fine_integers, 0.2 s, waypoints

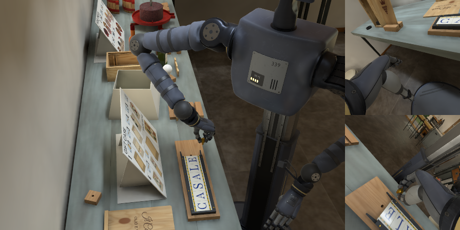R 95 -240 886, 1 1 -100, -88 48 0, 11, tips 14 33 124, 24 59 125, 6 58 125, -10 43 56, -22 42 51. L 187 149 772, 4 -31 -95, -99 -11 -1, 96, tips 15 12 123, 21 -106 124, 4 -106 125, -12 -107 122, -28 -104 102. Base. Camera 1149 413 1960, -63 -49 -61, -61 79 0
9518,-24001,88558,-15997,26926,30,1095,1448,3255,12446,2367,5910,12525,596,5790,12494,-1003,4303,5587,-2203,4195,5105,18712,14950,77152,21636,-19465,3579,9600,1510,1202,12308,2108,-10568,12423,402,-10622,12529,-1250,-10690,12154,-2810,-10439,10220,0,0,0

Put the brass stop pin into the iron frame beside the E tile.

9722,-24104,88450,-15990,26932,32,0,1448,3555,12346,2267,5710,12425,596,5690,12394,-1002,4203,5887,-2103,4095,5305,18712,14946,77155,21637,-19464,3579,9600,1510,1202,12308,2108,-10567,12423,402,-10620,12530,-1250,-10691,12154,-2809,-10438,10221,1,0,0
